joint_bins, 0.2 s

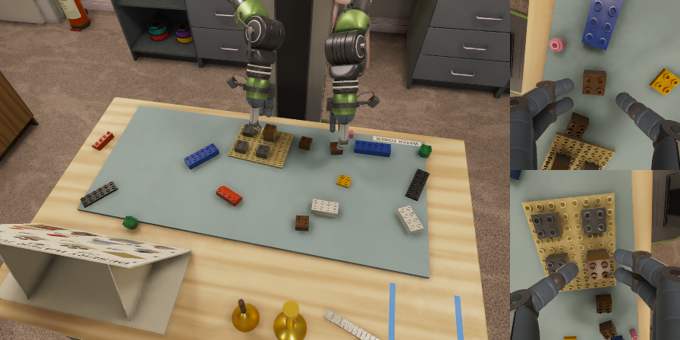R joints -43 -7 84 -34 -55 -117, 372 -6 89, -5 1 -100, -100 9 5, 38, tips 0 -27 144, 12 28 146, -12 29 146. L joints -8 -18 90 -24 -36 -143, 377 206 70, 0 0 -100, 97 24 0, 46, tips 0 32 145, 12 -31 147, -12 -31 147. Torso joints 805. Base. Camera 1065 198 816, -57 -20 -80, -24 97 -6

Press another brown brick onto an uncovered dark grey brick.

150 114 144 134 137 107 92 128 127 129 128 129 129 128 129 129 128 128 128 128 128 128 93 128 128 128 128 128 128 128 128 128 128 128 128 128
